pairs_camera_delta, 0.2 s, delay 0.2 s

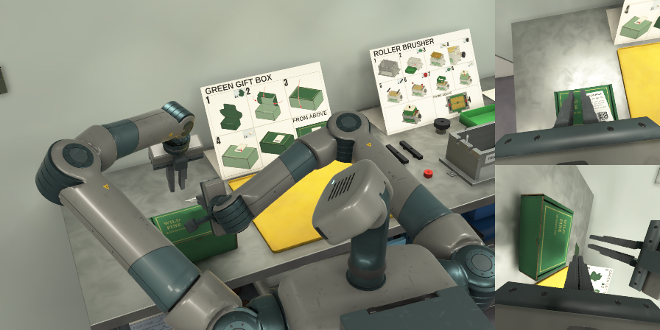R -117 89 1543, -33 -7 94, -23 -96 -15, 0. L -188 53 1586, -8 61 79, 93 -24 29, 16. Base. Camera 1947, -5 -83 -56

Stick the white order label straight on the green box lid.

R: position x=-9 y=+6 z=+3 rotation rx=+1.3 ry=+0.4 rz=+2.3 grip=-1 | L: position x=+1 y=+0 z=+0 | base forward=+0 left=+0 turn_left=+0.0
